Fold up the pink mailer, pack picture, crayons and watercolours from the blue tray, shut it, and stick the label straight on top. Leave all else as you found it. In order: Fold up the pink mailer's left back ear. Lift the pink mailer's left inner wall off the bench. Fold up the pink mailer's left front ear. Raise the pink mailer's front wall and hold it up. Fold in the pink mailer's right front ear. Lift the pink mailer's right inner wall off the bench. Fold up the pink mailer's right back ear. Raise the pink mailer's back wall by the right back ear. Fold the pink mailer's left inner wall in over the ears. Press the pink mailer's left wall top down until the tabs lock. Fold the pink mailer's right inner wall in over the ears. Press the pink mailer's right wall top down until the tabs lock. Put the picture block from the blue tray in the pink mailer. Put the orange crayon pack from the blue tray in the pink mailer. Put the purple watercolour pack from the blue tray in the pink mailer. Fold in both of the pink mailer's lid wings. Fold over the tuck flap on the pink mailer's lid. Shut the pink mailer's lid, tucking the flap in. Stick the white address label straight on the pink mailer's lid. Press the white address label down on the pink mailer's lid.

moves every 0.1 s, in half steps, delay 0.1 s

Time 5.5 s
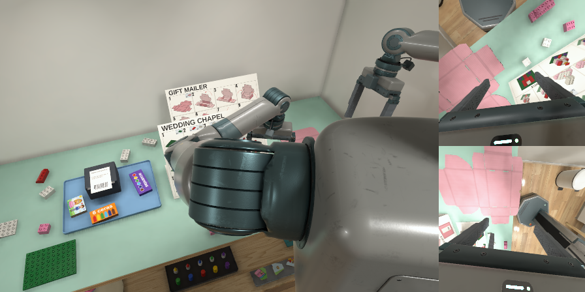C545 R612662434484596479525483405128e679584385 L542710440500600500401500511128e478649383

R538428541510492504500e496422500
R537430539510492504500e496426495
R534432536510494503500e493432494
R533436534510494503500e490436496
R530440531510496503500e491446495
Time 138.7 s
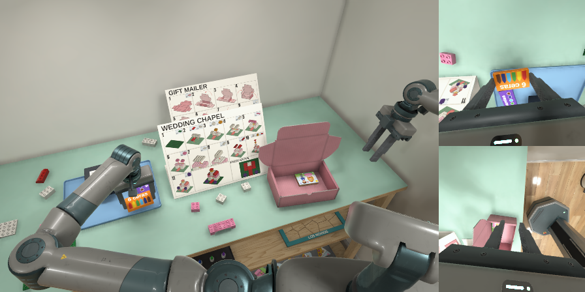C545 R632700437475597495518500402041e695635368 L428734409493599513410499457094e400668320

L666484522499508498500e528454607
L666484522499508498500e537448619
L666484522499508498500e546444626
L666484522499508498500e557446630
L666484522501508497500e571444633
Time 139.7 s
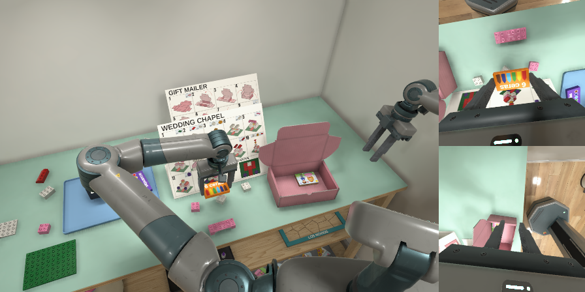C545 R632700437475597495518500402041e695635368 L498728420495599513406499467094e424647372

L665484520501508497500
L664482522501508497500
L663484521502508499500e643478589
L664484522502508499500e648478579
L663484521502508499500e652482568
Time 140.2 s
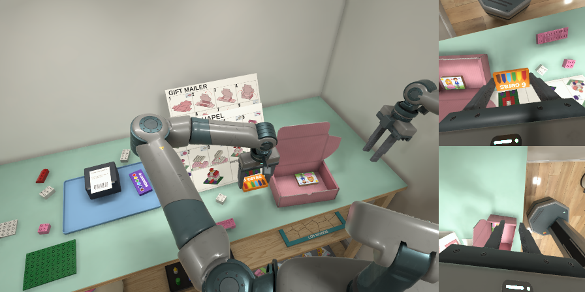C545 R632700437474597495518500402041e695635368 L533725425496599513404499472094e452640395

L663484521501508497500e652490557
L662484521501508497500e652496547
L662484521501508497500e653500538
L660486522502508499500e654506529
L651504521502508499500e646518521
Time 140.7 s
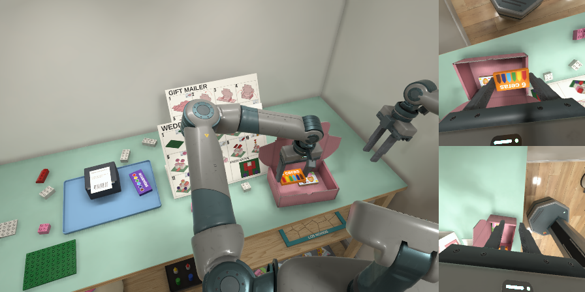C545 R632700437474597495518500402041e695635368 L568722430497599513403500478094e485637407

L632522518e631528514
L589524512501504497500
hold
hold
hold
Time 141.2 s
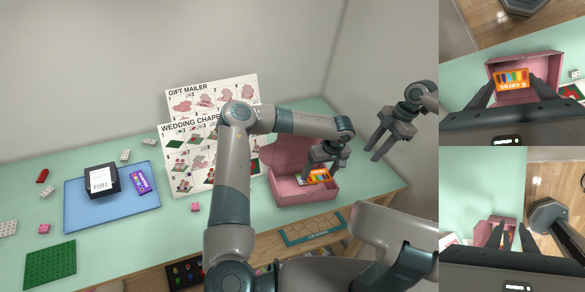C545 R632700437474597495518500402041e695635368 L590725433497599513402500481094e510641410

hold
hold
hold
hold
L495498498
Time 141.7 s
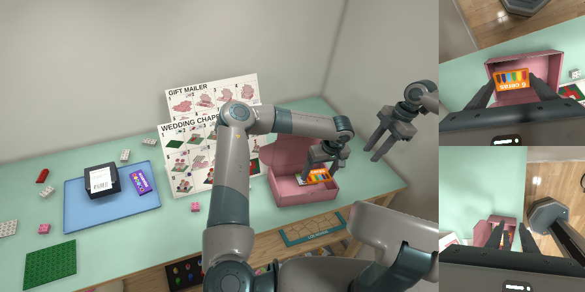C545 R632700437474597495518500402041e695635368 L590725433498599513402500481094e509641410

hold
hold
L497498499
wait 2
L497540499
L497578497
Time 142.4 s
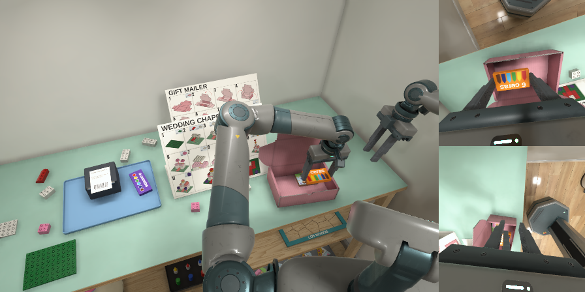C545 R632700437474597495518500402041e695635368 L589725433498599513402500481094e509641410

L497602497
L499594496502500499500
L499576496e511546506
L499556496
L497534497
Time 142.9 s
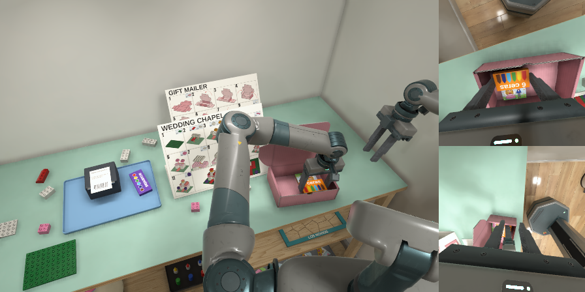C545 R632700437474597495518500402041e695635368 L589743433497599513402500481094e510652412

hold
hold
hold
hold
L499498498500500500510
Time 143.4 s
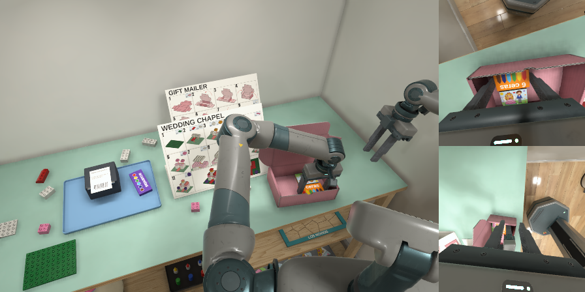C545 R632700437474597495518500402041e695635368 L589748433498599514402500481094e511654412

L499498498500500500507
hold
hold
L497482499
L497450499
L497420499
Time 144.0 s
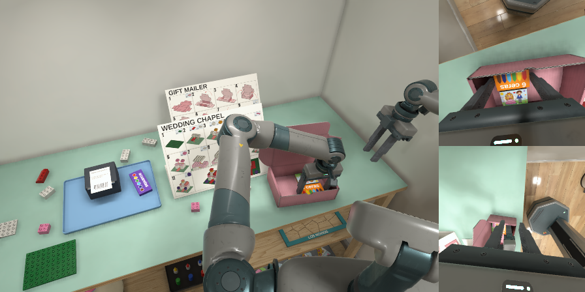C545 R632700437474597495518500402041e695635368 L589747433497599513402500481101e511654412

L497404499e494444491
L484400498
L462394498500498500500
L426408498500494500500
L384434495500492500500
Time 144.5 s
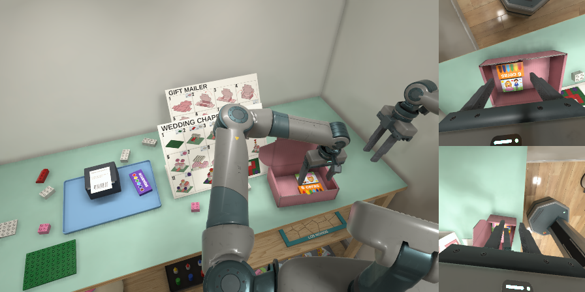C545 R632700437474596495518500402041e695635368 L587728433498599514402500481101e507642410

L355462494500490500500e369474479
L339476491500490500500e357482471
L337482490498490501500e356488463
L337482490499492503500e355496455
L337484490499492503500e358502447
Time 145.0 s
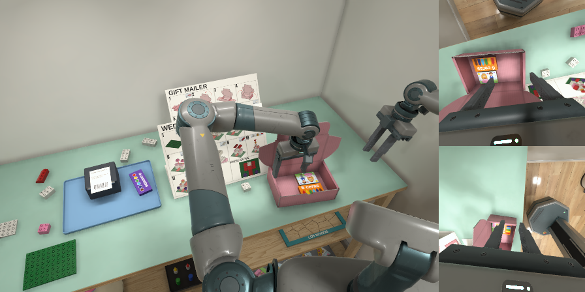C545 R632700437474597495518500402041e695635368 L559719432497599514403501474101e479635405

L337482490499490503500e361506439
L337482490498490501500e365510432
L337482492498490501500e371514425
L337482492498490501500e376514416
L337484490499490503500
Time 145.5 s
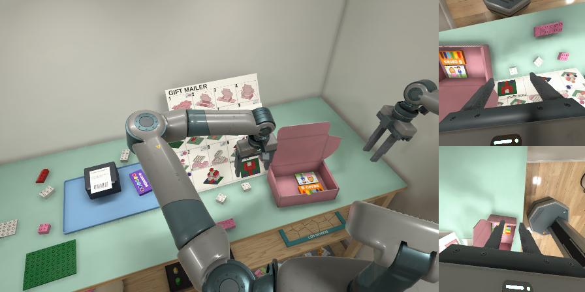C545 R632700437474597495518500402041e695635368 L524715430496599514405501468101e448636391

L337482490501490502500
L338482489501490502500
L339482491501490502500
L339480491499490503500e422530407
L339482491499490503500e430530407
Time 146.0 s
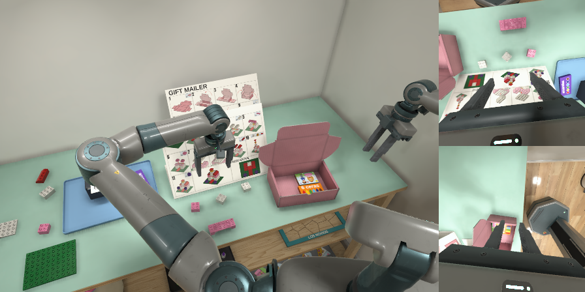C545 R632700437474597495518500402041e695635368 L489712429495599514408501462101e423642370

L339480491499490503500e437530409
L339482491501490502500e446536414
L339482491501490502500e456534423
L340488499501490502500e465534434
L341496512499490503500e477526453
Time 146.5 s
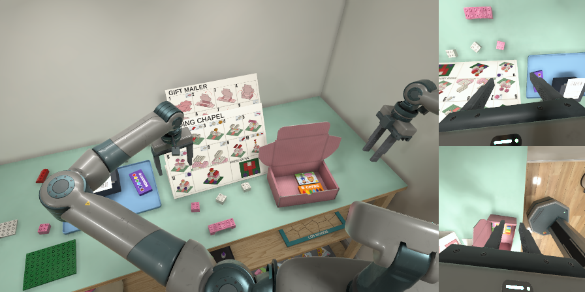C545 R632700437474597495518500402041e695635368 L454708427495599513411501455101e409650349

L349514533499490503500e490518480
L363536555499490503500e503506507
L385564568501490502500
L410592566501492504500
L440588550501494504500
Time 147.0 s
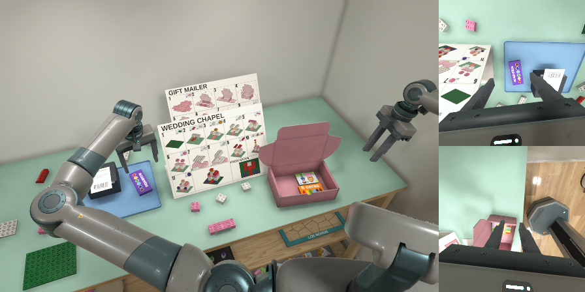C545 R632700437474597495518500402041e695635368 L423713435494599511414501449101e407654345

L469558530
hold
hold
hold
hold
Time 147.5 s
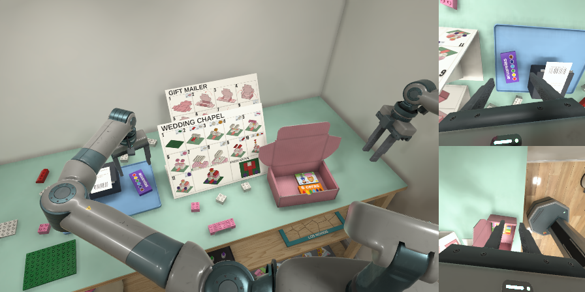C545 R632700437474597495518500402041e695635368 L415725441493599511415500447101e408656349

hold
hold
L504496499
L506496498
hold
L504496499
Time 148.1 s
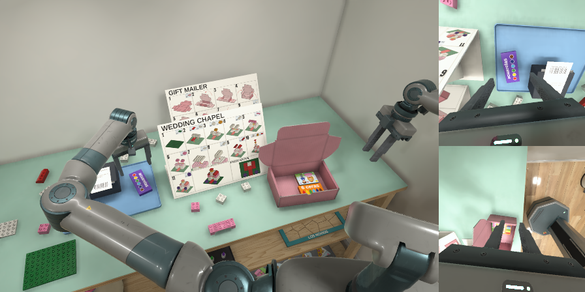C545 R632700437474597495518500402041e695635368 L415725442493599512415500447101e408656349

hold
hold
L504512499500500500463
L504530499
L504558499
L502576499
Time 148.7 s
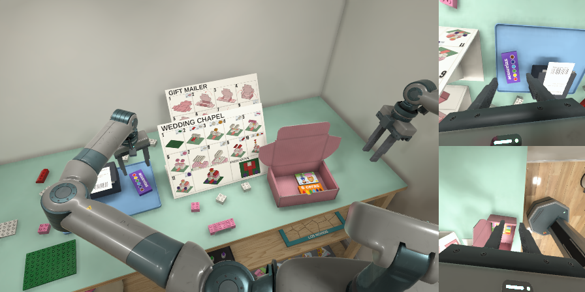C545 R632700437474597495518500402041e695635368 L416727442493599512415500447066e409656350

L501582497
L501576497
L501562497e506510515
L501548497
L502528499
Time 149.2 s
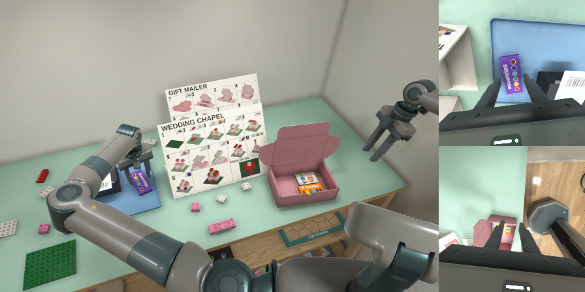C545 R632700437474597495518500402041e695635368 L416744442493599511415500447064e409660351

hold
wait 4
L501496497
hold
hold
L501496497500500500475
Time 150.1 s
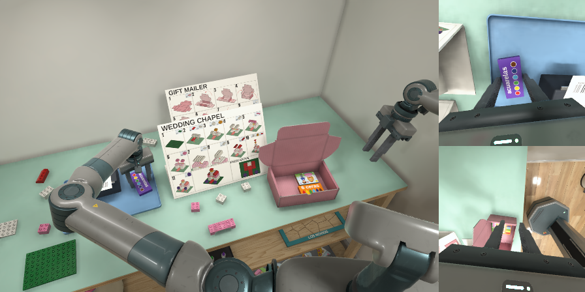C545 R632700437474597495518500402041e695635368 L416748442493599512415500447064e409661352

hold
hold
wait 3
L507472491500502500500
L521426477
L542392453500506500500
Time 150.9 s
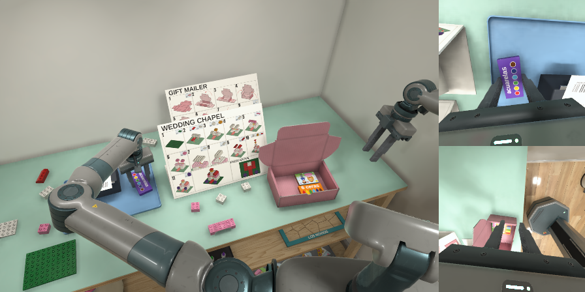C545 R632700437474597495518500402041e695635368 L416746441493599512415500447054e409661351

L563386427500508500500
L582400409500510500500
L596412401500510500500
L612426408497510499500
L628438421497510499500
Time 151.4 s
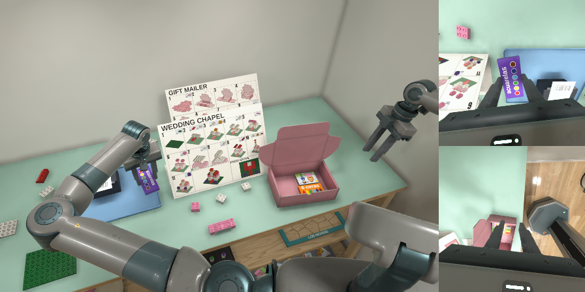C545 R632700436474597495518500402041e695635368 L431724426493599514412500452054e404660339

L642454441497510499500e510472526
L653468458497510499500
L660476470497510499500
L664482475497512499500
L664486479499512498500e556444602
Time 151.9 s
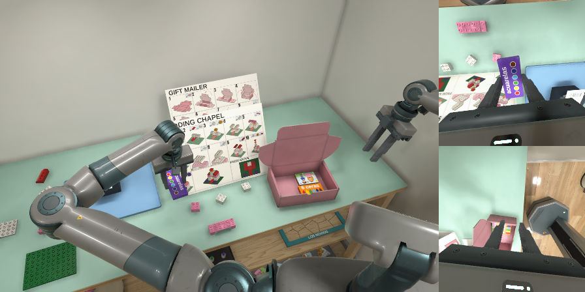C545 R632700437474597495518500402041e695635368 L462716415493599513409500459054e406655343

L665488481499512498500e567440609
L665490488499510498500e581438616
L666492496499510498500e597442623
L665498509499510498500
L664504522499512498500
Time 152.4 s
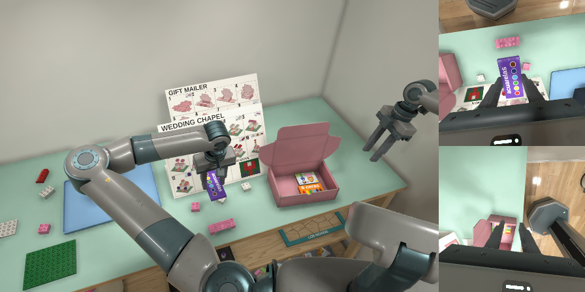C545 R632700437475597495518500402041e695635368 L496714413494599514406499466054e421642366

L662510534499512498500
L660514544499512498500e640480612
L658516551499510498500e644486602
L657516553501510497500e646494590
L655516554501510497500e649504580
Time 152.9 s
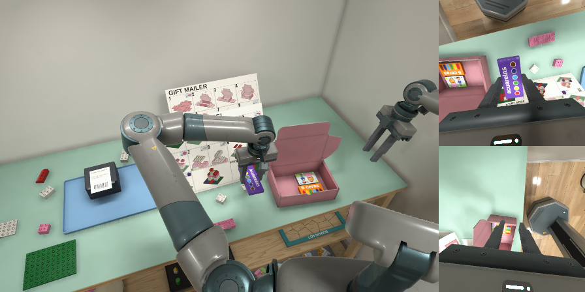C545 R632700437474597495518500402041e695635368 L529716422495599513404499473054e448636391

L655518554501510497500e647510570
L648528553501510497500e643520561
L637546546502510499500
L605548536
L562534520
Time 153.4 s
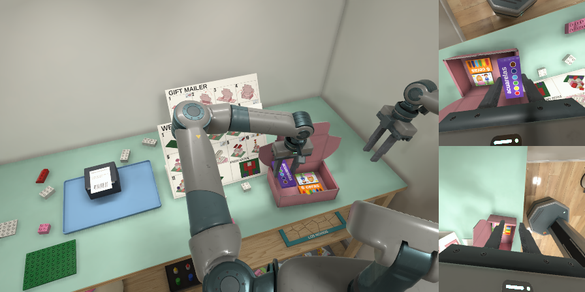C545 R632700437474597495518500402041e695635368 L560722434496599513402499480054e479637406

L525514507501502497500
hold
hold
hold
hold
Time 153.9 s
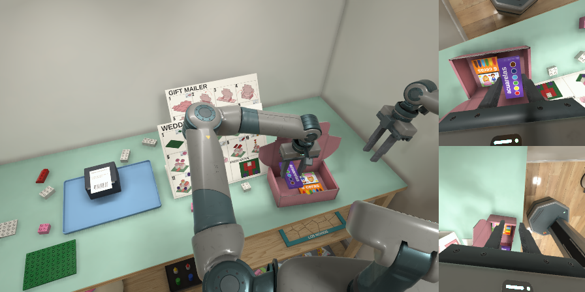C545 R632700436474597495518500402041e695635368 L565725435497599514402500482054e486641408

hold
L499500498
L497500499
hold
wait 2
L497540499
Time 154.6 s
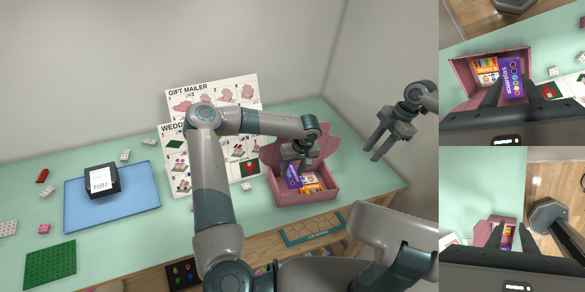C545 R632700437474597495518500402041e695635368 L565726436497599514402500482054e486641408

L498578501
L496600501e510560513
L497590503e511554511
L498572501e507544508
L499556498e507536506
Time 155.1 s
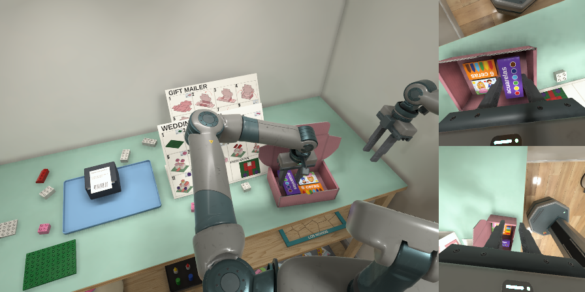C545 R632700437474597495518500402041e695635368 L565740436497599513402499481054e487649410

L499534498e506524504
hold
hold
hold
R499498498500500500509 L499500498500500500510
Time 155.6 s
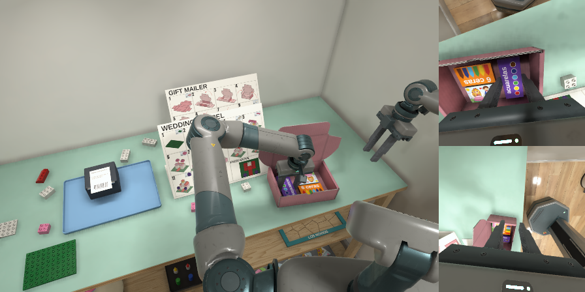C545 R632700437474597495518500402041e695635368 L565748436497599513402500482054e488653411

L499500498500500500508
hold
hold
L497492499
L497466499
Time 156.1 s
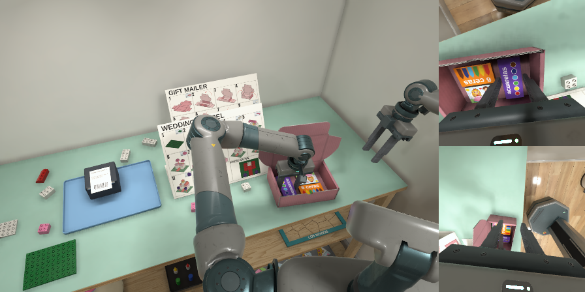C545 R632700437474596495518500402050e695635368 L565748436497599513402500482062e488654411

L497434499
L499410498
L497402497500502500500
L493390499498518501500e488440486
L485380500497536503500
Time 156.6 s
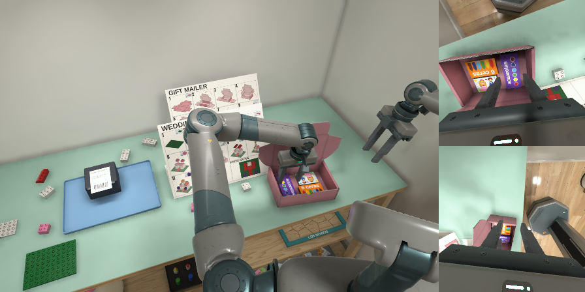C545 R632700436474596495518500402050e695635368 L565733436498599514402500482062e486647409

L475378502495560504500
L463386500493576505500
R497498497 L454396503491588506500
R493496503501500497500 L448402506491592506500
R473480535503500490500 L445408513491592506500e460478481
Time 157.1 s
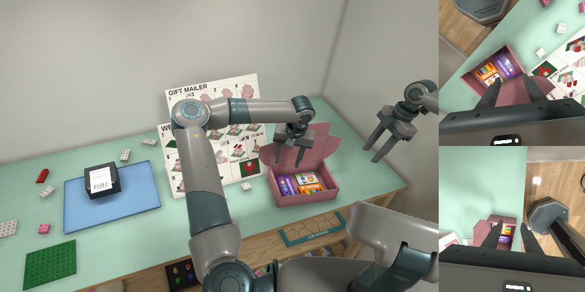C545 R632700436474597495518500402050e695635368 L559709437501599510405497531062e478635405

R448462570503500481500 L441414519491592506500
R425452599504500473500 L436424534491592506500
R414458608505500470500e326466593 L430440545491594506500
R415486605507498469500e324484583 L433472553493594505500
R425520593508498471500 L441512552494588507500
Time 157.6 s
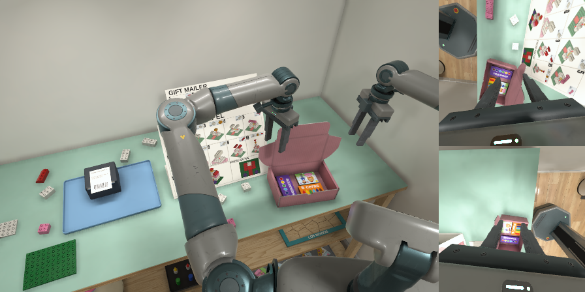C545 R620693453489599497518499402050e675629380 L546692444502600503447499585062e470633401

R449570561507500480500 L461572537496564506500e497552514
R474604532 L480610521498538505500e498562516
R496590510 L496598506501516502500
hold
R501512497 L503512497
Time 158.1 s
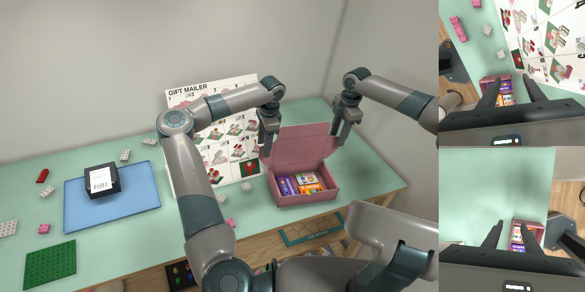C545 R612708464500600499518499402050e655635391 L539708451500600500481500598062e468642403

hold
L499498496500500500500
hold
hold
hold
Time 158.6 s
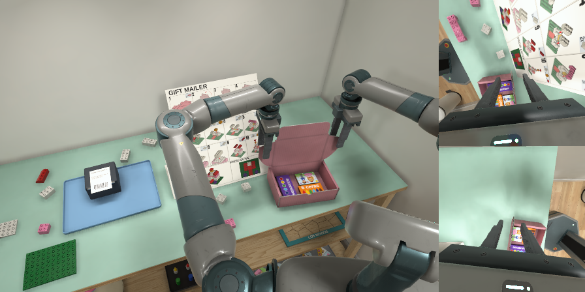C545 R611709464500600500518500402050e655636391 L539709450500600500481500598062e468643403

hold
R502496495 L503496497
hold
hold
L501496497
hold
